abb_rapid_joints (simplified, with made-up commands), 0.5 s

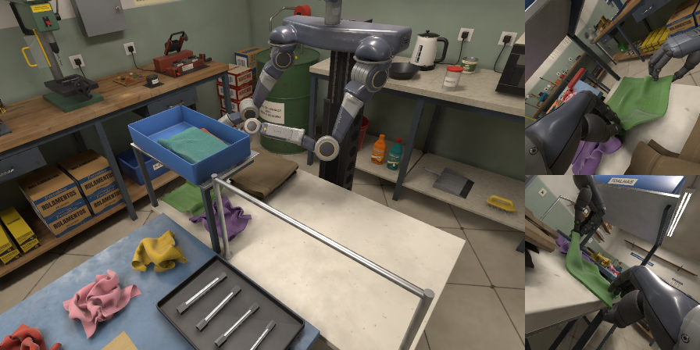R joints 46 38 -11 19 97 -82 -124, 554 -340 10, 55 49 -67, 50 45 74, 33, tips 15 23 125, 21 70 126, 4 72 125, -12 72 122, -28 74 110. L joints -20 37 -44 70 -10 -62 41, 526 -157 96, 23 0 -97, -89 42 -21, 0, tips 16 -39 125, 22 -53 126, 2 -50 125, -13 -47 121, -28 -49 110. Torso joints 626. Base. Camera 1129 740 845, -55 -59 -58, -71 70 -5
T_ROB_R: MoveAbsJ [45.7,37.6,-10.9,18.8,97.3,-81.6,-123.7], v10, fine, tool0;
T_ROB_R: g_MoveTo 33.3;
T_ROB_R: Set_thumb [15.0,22.6,124.7];
T_ROB_R: Set_index [20.8,70.0,126.0];
T_ROB_R: Set_middle [4.3,71.8,125.5];
T_ROB_R: Set_ring [-12.4,71.7,121.6];
T_ROB_R: Set_little [-27.8,74.3,109.6];
T_ROB_L: MoveAbsJ [-19.9,37.3,-43.7,69.6,-9.9,-61.6,40.9], v10, fine, tool0;
T_ROB_L: g_MoveTo 0.0;
T_ROB_L: Set_thumb [15.9,-39.1,125.2];
T_ROB_L: Set_index [21.6,-52.9,126.4];
T_ROB_L: Set_middle [1.6,-50.1,124.7];
T_ROB_L: Set_ring [-12.8,-47.3,121.2];
T_ROB_L: Set_little [-27.7,-49.4,109.7];
Set_torso [626.3];
Set_base [0.0,0.0,0.0];

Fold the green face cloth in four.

T_ROB_R: MoveAbsJ [45.4,38.1,-10.8,18.1,97.5,-81.4,-123.9], v10, fine, tool0;
T_ROB_R: g_MoveTo 12.8;
T_ROB_R: Set_thumb [15.0,31.9,124.8];
T_ROB_R: Set_index [20.8,55.1,126.1];
T_ROB_R: Set_middle [4.3,62.0,125.5];
T_ROB_R: Set_ring [-12.4,61.9,121.6];
T_ROB_R: Set_little [-27.9,65.5,109.6];
T_ROB_L: Set_thumb [20.9,-81.6,100.4];
T_ROB_L: Set_index [18.6,-27.6,114.0];
T_ROB_L: Set_middle [4.5,-40.8,119.6];
T_ROB_L: Set_ring [-12.8,-47.2,121.1];
T_ROB_L: Set_little [-27.7,-49.8,109.6];
Set_base [0.1,0.1,0.0];
